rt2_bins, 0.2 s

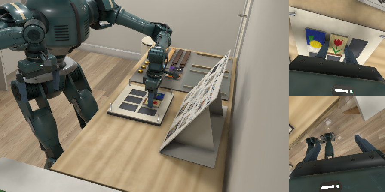R 327 -302 975, 0 -1 -100, 0 -100 1, 110. L 478 121 829, -1 0 -100, 39 -92 0, 49. Base. Camera 1136 -782 1504, -53 68 -51, 76 64 7

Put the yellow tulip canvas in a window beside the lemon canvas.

0 128 128 128 128 128 128 0 128 128 128 128 128 128 110 128 128 128
